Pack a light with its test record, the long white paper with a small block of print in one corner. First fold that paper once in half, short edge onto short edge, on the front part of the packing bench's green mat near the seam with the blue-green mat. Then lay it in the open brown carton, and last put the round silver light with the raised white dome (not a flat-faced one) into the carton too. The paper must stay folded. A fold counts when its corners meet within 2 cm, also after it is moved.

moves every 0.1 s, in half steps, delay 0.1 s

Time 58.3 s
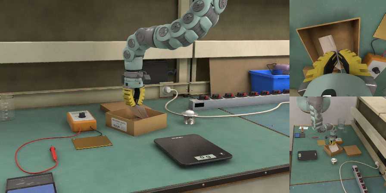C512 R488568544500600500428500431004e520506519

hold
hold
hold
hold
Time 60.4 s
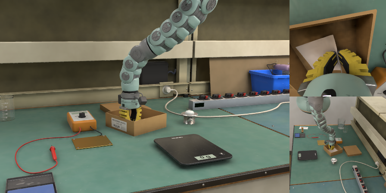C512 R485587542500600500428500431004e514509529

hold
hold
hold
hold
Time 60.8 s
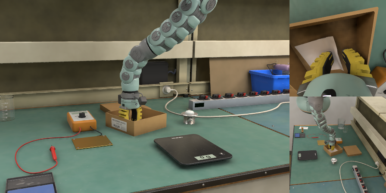C512 R485587543500600500428500431025e514509530

hold
R498486501
R498470501
R498450501501500502503
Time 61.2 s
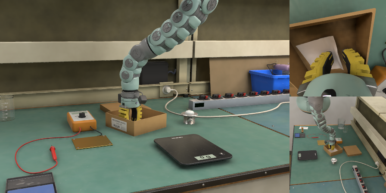C512 R485585543500600500428500431024e515509529

R503438503500500500511
R522434509502508499500e512482455
R544442516502516499521e517482458
R572464523499526498500
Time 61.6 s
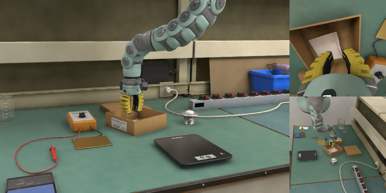C512 R488573544499600500425500434029e518507520

R586486531499532498521
R594498532499536498500
R594502530500538500514
R594502530499538498500
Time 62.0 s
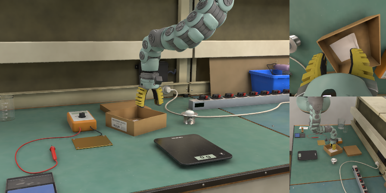C512 R506569550500600500412500453060e526507516

R594502530499536498511
R592500531500536500500
R592500531502536499510
R589502529501536497500
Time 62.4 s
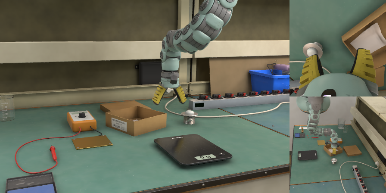C512 R526570556499600500402499478078e535509517

R582500528499534498506
R566498523500526500500
R546500515500518500500
R524502506
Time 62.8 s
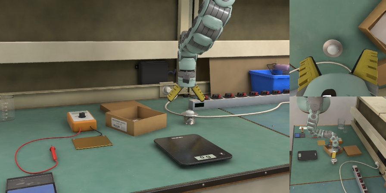C512 R542570562500600500400500500087e541511520

R508500504
hold
hold
R500514500
R504528501
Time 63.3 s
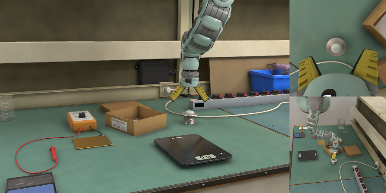C512 R544570562500600500400500502087e543511521

R507538502500502500500
R508542504500502500496
R503542501500500500500
R502536499502500499493
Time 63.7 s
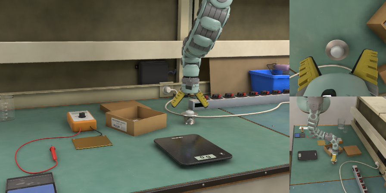C512 R545577563500600499400500503087e544513523

R501530497
R500524500
R500514500
hold
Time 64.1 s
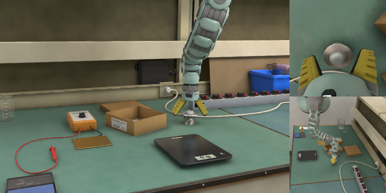C512 R545584563500600500400500503081e544515525

hold
R498500501500500500474
hold
R500500500
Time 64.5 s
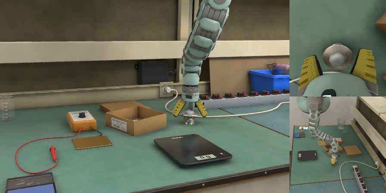C512 R545585563500600500400500503077e545516525

hold
hold
hold
hold
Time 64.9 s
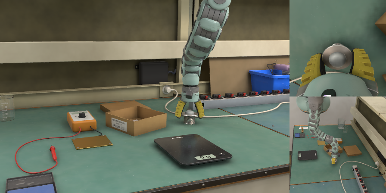C512 R545585563500600500400500503063e545516525

hold
R501482502
R499462503
R498440501
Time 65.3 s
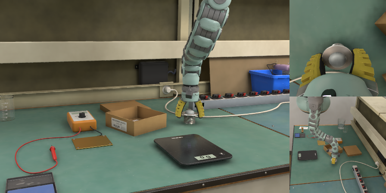C512 R545584563500600500400500503063e544515524

R493426498
R475426494498498501500
R448438491
R420464484
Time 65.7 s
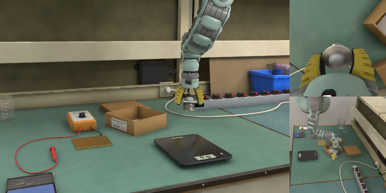C512 R544571563500600501400500503063e542511521

R403490480
R396504478
R396506476
R398504475500500500500
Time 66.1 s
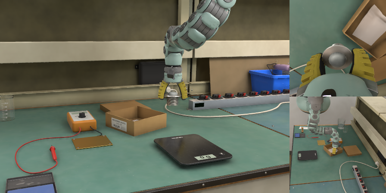C512 R524565559500600500400500502063e531507519

R396504478
R401504480
R412504479
R433502484
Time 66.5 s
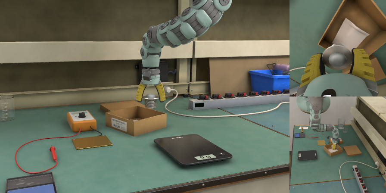C512 R502567554501600500400501502063e521503519

R456502490
R479500495
R493500498
hold
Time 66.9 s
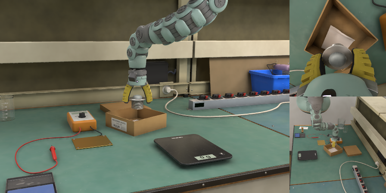C512 R492567552500600500400500502063e516502521

hold
hold
R502516499
R504534499
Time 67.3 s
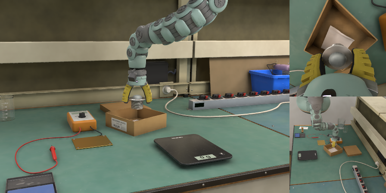C512 R492567552500600500400500502063e516502521

R504550499
R504556499
R504550501
R503538501
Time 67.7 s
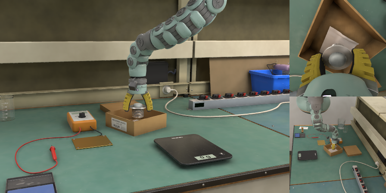C512 R492577551501600500400501502063e517506525

R501526502
R501520497
hold
hold
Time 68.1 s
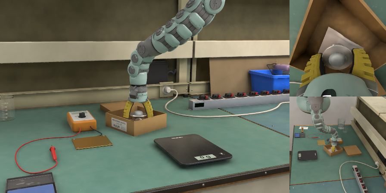C512 R493583551500600500400500502063e518508529

hold
hold
R500500500500500500514
hold
hold
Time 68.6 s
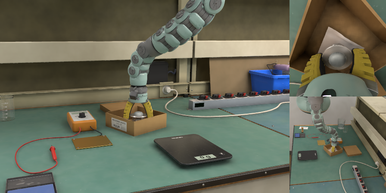C512 R493584551500600500400500502063e519508529

hold
hold
hold
R500494500
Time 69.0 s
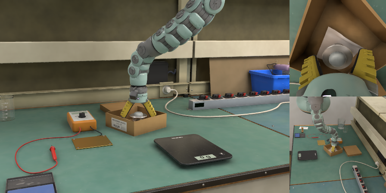C512 R493584551500600500400500502080e519508529

R498482501
R498466501
R498452501
R499442498499500498506
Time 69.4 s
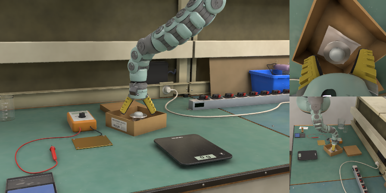C512 R493578552500600500400500502080e518507526

R501432502
R500436500500500500507
R501452497
R500472500
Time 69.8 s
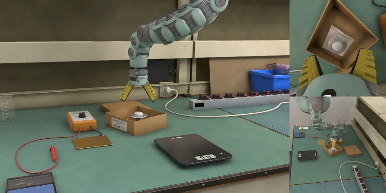C512 R493565552499600500400499503081e516501520

R499488503
hold
hold
R500500500
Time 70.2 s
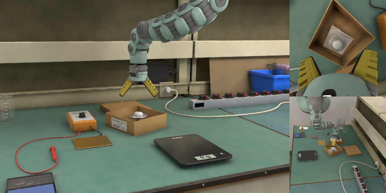C512 R493563552500600500400500502087e515500519

hold
hold
hold
hold
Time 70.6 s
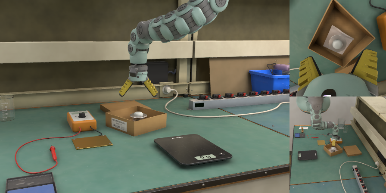C512 R493563552500600500400500503087e515500519

hold
hold
hold
hold
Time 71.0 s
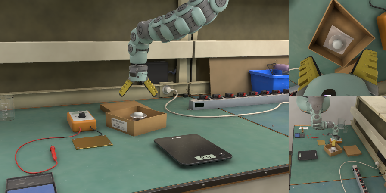C512 R493563552500600500400500503087e515500519

done
